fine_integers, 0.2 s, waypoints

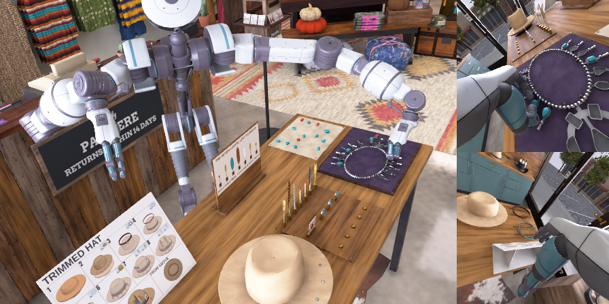R 720 -325 388, 0 0 -100, 100 0 0, 119, tips 21 -14 152, 30 130 154, 6 130 155. L 622 785 22, -1 -1 -100, -64 77 0, 5, tips 24 -40 133, 27 -76 136, 9 -55 85. Base. Camera 1797 -196 1067, -81 17 -56, 27 96 -10
71975,-32470,38843,22199,22221,-31,11900,2130,-1356,15192,2994,12957,15361,575,13025,15452,62241,78490,2197,10603,-29403,156,534,2399,-3968,13347,2664,-7596,13570,895,-5488,8472,0,0,0

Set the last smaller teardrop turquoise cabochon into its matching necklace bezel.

71978,-32453,38924,22209,22217,-6,11900,2125,-1353,15192,2996,12954,15362,572,13022,15453,61304,77842,3497,10624,-29481,199,656,2411,-3953,13354,2564,-7796,13570,895,-5388,9072,-53,5,-2
